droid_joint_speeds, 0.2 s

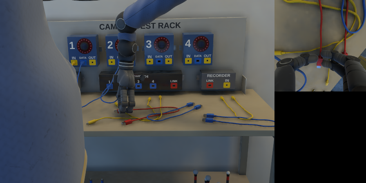R joints 97 44 -122 99 -60 8 -49, 731 -294 820, -9 10 -99, -97 -23 7, 6, tips 0 -17 158, 15 10 159, -15 14 160. Torso joints 747. Camera -501 -284 1294, 95 -5 -30, -6 -100 -3

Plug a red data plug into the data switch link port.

[0.24, 0.24, 0.19, 0.19, -0.21, 0.09, 0.82, 1.00, 0.000, -0.007, 0.007, 0.000, 0.005, 0.005, 0.000, 0.009, 0.007, 0.003]
